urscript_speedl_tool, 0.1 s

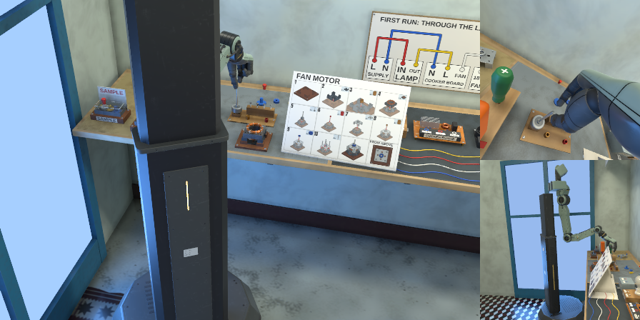R 2 1023 1961, 2 100 5, 39 -5 92, 11, tips 20 35 149, 21 77 150, 8 53 90, -13 48 80. Base. Camera 1183, 1 58 81, 100 -1 0

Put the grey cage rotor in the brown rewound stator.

speedl(in_tool([0.003, -0.003, 0.049, 0.00, 0.00, 0.00]), a=5)
rq_move(231)
set_thumb([0.000, 0.000, 0.000])
set_index([0.000, 0.000, 0.000])
set_middle([0.000, 0.000, 0.000])
set_ring([0.000, 0.000, 0.000])
set_base([0.000, 0.000, 0.00])
